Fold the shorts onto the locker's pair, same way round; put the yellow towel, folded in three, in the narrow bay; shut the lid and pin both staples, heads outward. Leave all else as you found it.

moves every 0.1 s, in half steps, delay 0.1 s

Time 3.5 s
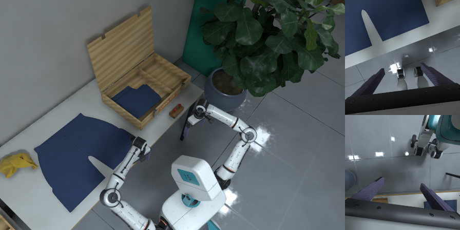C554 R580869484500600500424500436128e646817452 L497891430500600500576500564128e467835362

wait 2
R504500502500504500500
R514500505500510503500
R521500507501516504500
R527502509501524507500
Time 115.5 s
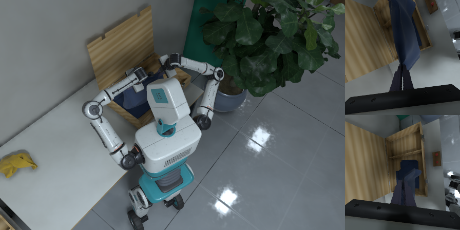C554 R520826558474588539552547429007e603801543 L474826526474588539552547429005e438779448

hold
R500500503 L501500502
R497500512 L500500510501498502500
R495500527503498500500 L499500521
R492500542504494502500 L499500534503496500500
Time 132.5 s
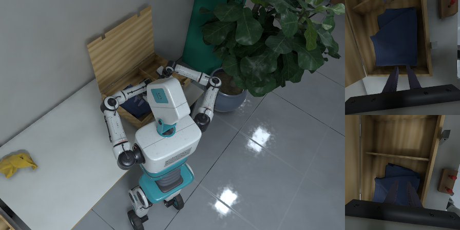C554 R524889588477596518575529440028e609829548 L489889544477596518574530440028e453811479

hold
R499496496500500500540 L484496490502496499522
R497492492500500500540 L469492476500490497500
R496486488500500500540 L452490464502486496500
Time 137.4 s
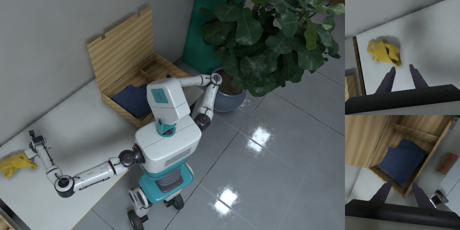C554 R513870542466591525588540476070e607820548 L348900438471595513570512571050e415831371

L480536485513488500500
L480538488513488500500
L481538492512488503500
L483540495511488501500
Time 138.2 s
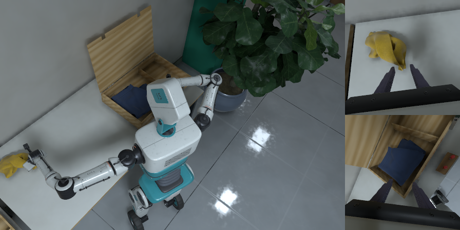C554 R513870542466591525588540476070e607820548 L340919435467591524557499582054e414832372

L488536507
L489532506
L494522505
L495514504
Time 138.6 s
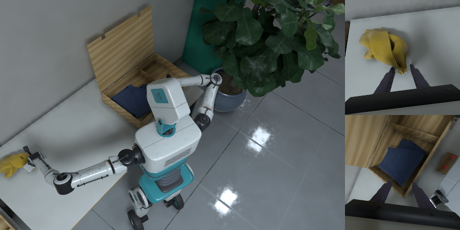C554 R513870542466591525588540476070e607820548 L337927436467591524558500582054e412832377

hold
hold
hold
hold
L500500500500500500460
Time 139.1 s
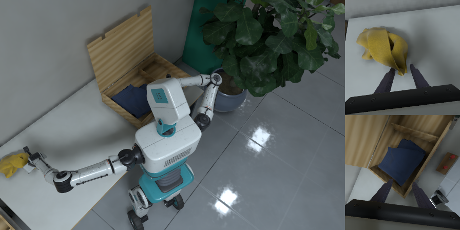C554 R513870542466591525588540476070e607820548 L337928436467591524558500582054e411832378

L500500500500500500460
L500500500500500500460
hold
L500500500500500500468
hold
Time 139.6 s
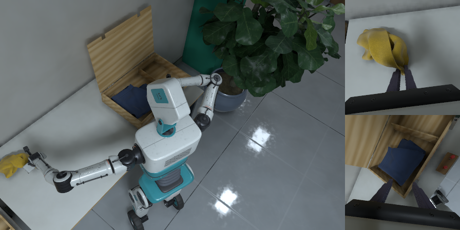C554 R513870542466591525588540476070e607820548 L337927436467591524558500582014e411832378

hold
hold
hold
hold
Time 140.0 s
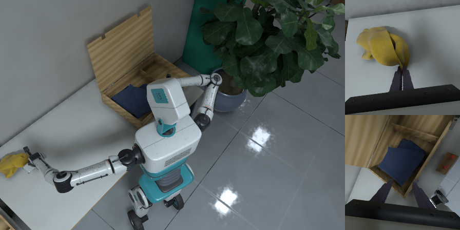C554 R513870542466591525588540476070e607820548 L337928436467591524558500582004e411832378

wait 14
R497496500502494503500 L503484500
R494494499505488503500 L507462499502500503500
R493490501509480505500 L512440499504502505500
R489488499512474509500 L517428499502502506500
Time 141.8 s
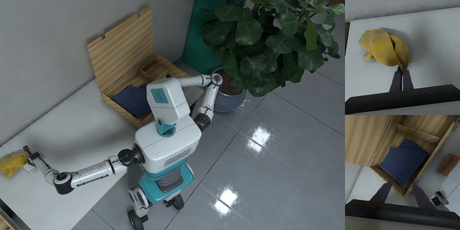C554 R512869542463589526589542483070e609821547 L338922436465590525558500581004e414832372

R488488497512474509500 L520422502502502506500
R489488499513474507500 L521422504505502506500
R488488497513472507500 L522424506505502506500e527512466
R486486495512472509500 L523424507505502506500e522514470
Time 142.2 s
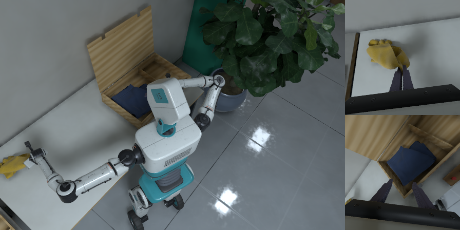C554 R510866542452584526587548506070e613823545 L342905437461588528559500581004e420833363

R486486498513472510500 L527426512506504508500e523514471
R486488495513472510500 L530428512509506508500
R488488494512472509500 L531428517510506510500
R488488494512472509500 L536430520510506510500
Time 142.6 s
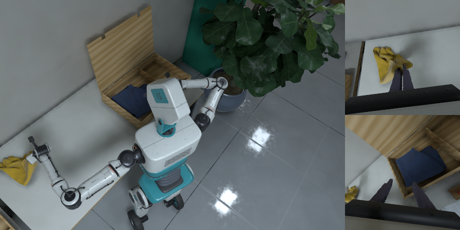C554 R507864541441578522580552529070e619825543 L349888439457583535562500579004e425836357

R486488495512472509500 L539432523509506511500
R488488494512472509500 L540434525509506511500
R488488494512474509500 L541434529509506508500
R487490493513474507500 L542436531509506508500e505512496
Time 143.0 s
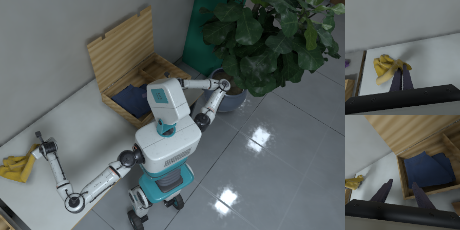C554 R504861540434573516570553548070e622826542 L356874444452577541565500576004e428837354

R487490493513474507500 L543438532510506510500
R487490493512474509500 L543438532510506510500
R488490491512474509500 L544438534507506509500
R489490493512474509500e512500493 L544438534507508509500
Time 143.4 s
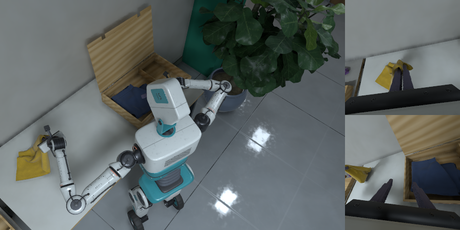C554 R501859538426567508553551568070e624828540 L367858452448570549568499573004e428838354

R490490490511478511500 L543438535510508510500
R489490489514482515500 L543438535510506510500
R489490489515482516500 L543438535510506510500
R487490490514482517500 L543436535509506511500
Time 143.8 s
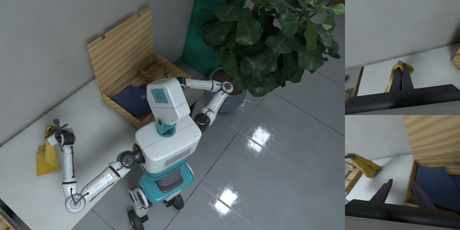C554 R499857536420560502538548579070e626829539 L375846458445563555571500571004e427837355

R487490487514482517500 L541436536510506510500
R487490487515482516500 L541436536512506509500
R486490488515482516500 L541436536511508507500
R486490488514482517500 L541436536509508508500
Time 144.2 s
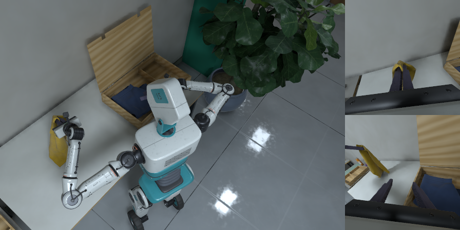C554 R495854533413549496518541589070e629831537 L386830467443553563574499567004e421833361

R487490487515484519500 L541436539510506510500
R486490485515484519500 L541436539512506509500
R485492484515482516500 L541436539512508509500
R485492484515482516500 L541438539512508509500
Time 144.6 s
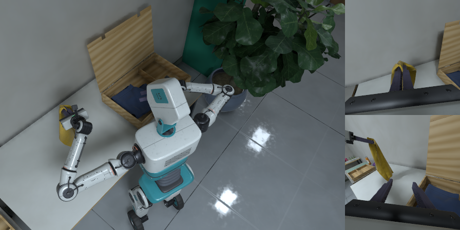C554 R492852530408537489501532595070e629834537 L395816476443544569577499564004e415827370

R485490484514482517500 L541438539512506509500
R485490484514482517500 L542438541509506508500e484458541
R485492484515484516500 L541438542509506508500e488452543
R486492483515484516500 L541438542512506509500e489460544
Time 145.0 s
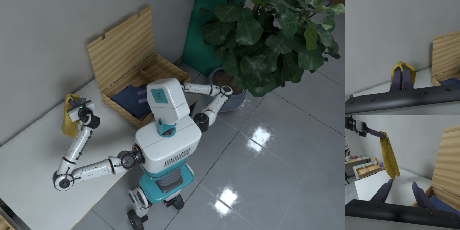C554 R489850526406527479485521597070e627838538 L404802485444535575580499560004e411817380

R485490481514482517500 L541440542512508509500e492464545
R486492483514482517500 L541442542511508507500e496460544
R488494484514486515500 L537446537511506507500
R489494486511488511500 L530456532508504507500
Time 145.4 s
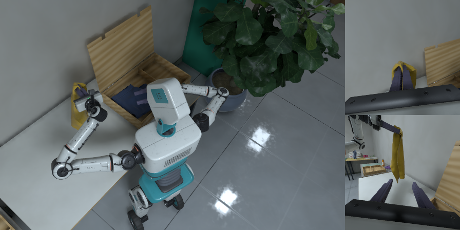C554 R486848522406518469470507595070e623845539 L413789494446526580582499557004e410809390

R491496489507490509500 L523468523507504505500
R495498494505494506500 L514478515505504503500
L508488507
hold
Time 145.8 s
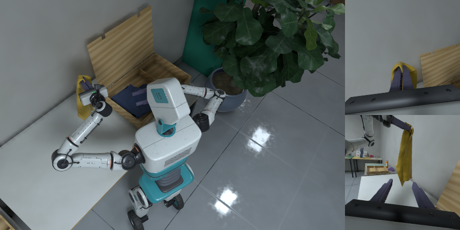C554 R484847521407514465464501593070e621849540 L417783498446521582584500555004e410805394

L500500500
hold
hold
hold
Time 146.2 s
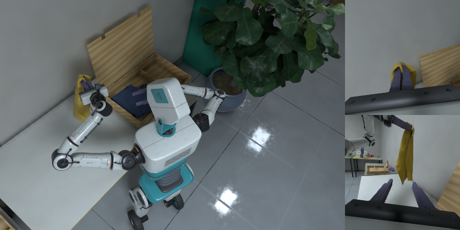C554 R484847520407514465464500593070e621849540 L417782499447521582584500555004e410805394

hold
hold
hold
hold
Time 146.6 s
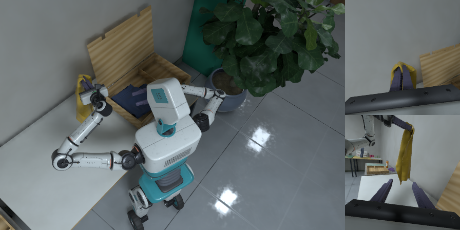C554 R484847520407514465464500593070e621849540 L417783499447521582584500555004e410805394

hold
hold
hold
hold
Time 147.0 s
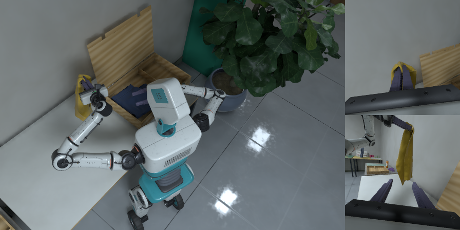C554 R484847520407514465464500593070e621849540 L417783499447521582584500555004e410805394

hold
hold
hold
hold
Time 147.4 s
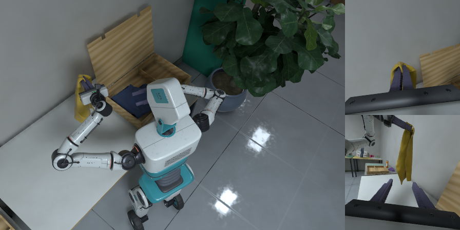C554 R484847520407514465464500593070e621849540 L417783499447521582584500555004e410805394

hold
hold
hold
hold
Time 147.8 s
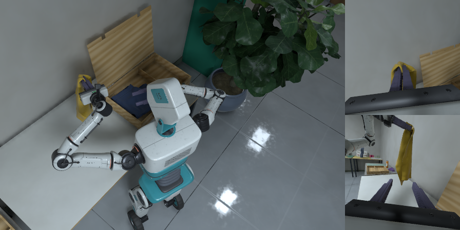C554 R484847520407514465464500593070e621849540 L417783499447521582584500555004e410805394

hold
hold
hold
hold
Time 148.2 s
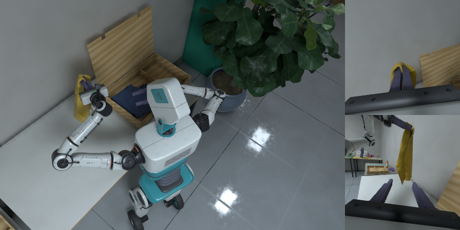C554 R484847520407514465464500593070e621849540 L417783499447521582584500555004e410805394

hold
hold
hold
hold
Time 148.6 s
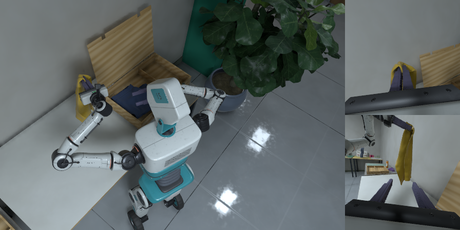C554 R484847520407514465464500593070e621849540 L417783499447521582584500555004e410805394

hold
hold
hold
hold
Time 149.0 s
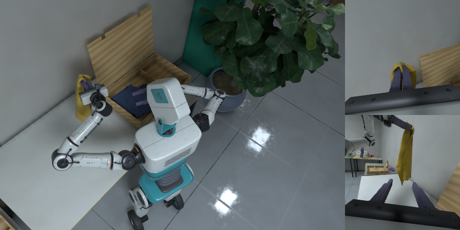C554 R484847520407514465464500593070e621849540 L417783499447521582584500555004e410805394

hold
hold
hold
hold
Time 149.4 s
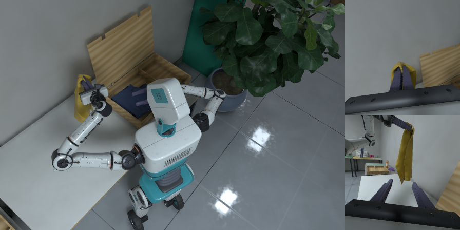C554 R484847520407514465464500593070e621849540 L417783499447521582584500555004e410805394

hold
hold
hold
hold
